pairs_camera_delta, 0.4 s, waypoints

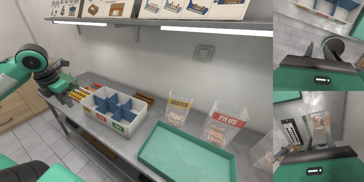R 688 142 403, 0 83 56, 53 -48 70, 48. L -303 53 478, 6 74 67, 91 24 -35, 36. Base. Head 26 34. Camera 1440, 0 -82 -57

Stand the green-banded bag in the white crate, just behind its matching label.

R: position x=+1 y=+0 z=+0 | L: position x=+1 y=+0 z=+0 | base forward=-1 left=+9 turn_left=-7.3
